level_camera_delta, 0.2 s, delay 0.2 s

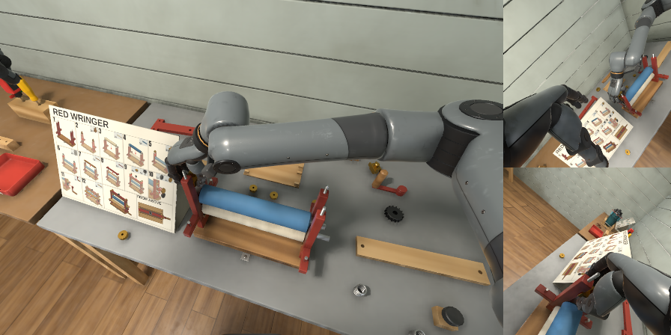R -143 460 340, 1 100 -1, -96 1 27, 22, tips 17 26 123, 25 65 125, 6 65 124, -14 64 121. L -350 160 243, 1 100 1, -57 1 -82, 96, tips 17 13 122, 29 -106 123, 6 -107 125, -18 -107 121. Base. Head 0 50. Camera 684, 0 77 64, 100 0 0

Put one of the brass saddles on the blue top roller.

R500528500500500500485t502519494i499489497m500492497r500497499 L500500500 B500500500
